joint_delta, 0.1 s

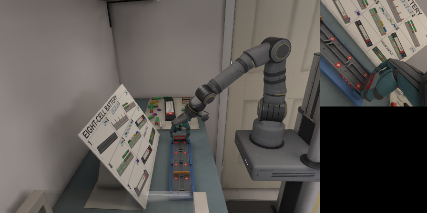R joints 106 -1 121 125 -27 21 36, 463 88 903, 0 -4 -100, 100 1 0, 33, tips 13 7 104, 13 69 105, 5 37 53. Torso joints 461. Base. Camera 461 853 1389, 9 -91 -41, -100 -8 -6

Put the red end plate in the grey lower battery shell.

R503487498503519487486485t501512499i501487498m500500500
